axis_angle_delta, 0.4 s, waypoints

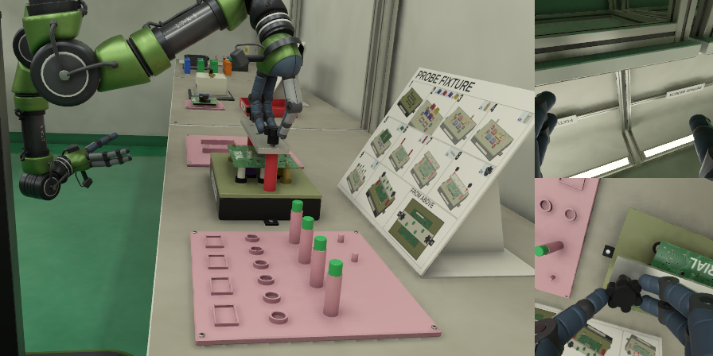R 474 -240 157, 1 1 -100, -42 91 0, 28, tips 0 -23 146, 12 23 147, -12 22 147. L 148 365 -28, 91 27 31, -32 94 14, 126, tips 0 75 145, 12 -74 147, -12 -74 147. Base. Camera 312 -1118 325, 17 95 -28, 99 -16 6

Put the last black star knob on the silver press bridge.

right position: 0.0 0.0 0.0; rotation: 0.03 0.12 -0.99 1.0; gripper: 3.4; thumb: 0.0 -0.3 0.0; index: 0.0 0.3 0.0; middle: 0.0 0.3 0.0
left position: 0.0 0.0 0.0; thumb: 0.0 0.0 0.0; index: 0.0 0.0 0.0; middle: 0.0 0.0 0.0
base: 0.0 0.0 0.0
